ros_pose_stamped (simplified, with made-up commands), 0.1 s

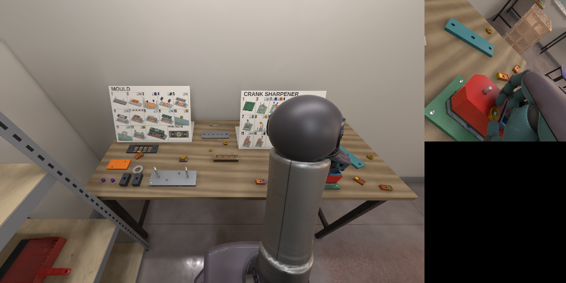R 423 -330 868, -3 -8 -100, 13 -99 7, 13, tips 16 27 107, 17 67 108, 6 43 69, -10 41 60, -22 40 55. Base. Head 0 45. Camera 23 153 1418, 71 0 -71, 0 -100 0
pose: {position: {x: 0.4229, y: -0.3298, z: 0.8685}, orientation: {x: 0.997, y: 0.067, z: -0.019, w: 0.038}}
gripper: {position: 0.0126}
thumb: {thumb_x: 0.0161, thumb_y: 0.0274, thumb_z: 0.1066}
index: {index_x: 0.0173, index_y: 0.0668, index_z: 0.1080}
middle: {middle_x: 0.0063, middle_y: 0.0432, middle_z: 0.0691}
ring: {ring_x: -0.0103, ring_y: 0.0408, ring_z: 0.0603}
little: {little_x: -0.0217, little_y: 0.0397, little_z: 0.0548}
base: {forward: 0.0000, left: 0.0000, turn_left: 0.000}
head: {pan: 0.001, tilt: 0.782}

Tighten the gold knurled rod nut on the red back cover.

pose: {position: {x: 0.4237, y: -0.3309, z: 0.8675}, orientation: {x: 0.965, y: 0.258, z: -0.027, w: 0.038}}
thumb: {thumb_x: 0.0171, thumb_y: 0.0274, thumb_z: 0.1066}
index: {index_x: 0.0172, index_y: 0.0670, index_z: 0.1076}
middle: {middle_x: 0.0063, middle_y: 0.0433, middle_z: 0.0739}
ring: {ring_x: -0.0105, ring_y: 0.0406, ring_z: 0.0619}
little: {little_x: -0.0211, little_y: 0.0395, little_z: 0.0565}
base: {forward: 0.0000, left: -0.0002, turn_left: 0.000}
